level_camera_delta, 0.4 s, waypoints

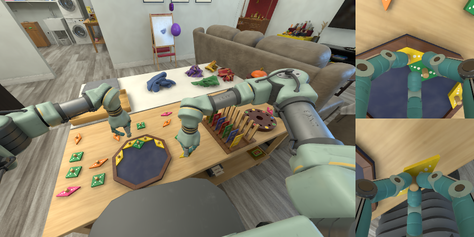R 45 493 310, 0 100 0, 72 0 -70, 7, tips 0 -12 146, 10 5 146, -10 6 146. L -268 497 418, 0 100 6, 24 -6 97, 20, tips 0 18 147, 15 -9 146, -16 -9 147. Base. Head -12 43. Camera 583, 0 68 73, 100 0 0

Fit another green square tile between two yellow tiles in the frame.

R353493434500472500493t500505498i492496495m507496496 L531505630511503501500i500500500m500500500 B500500500
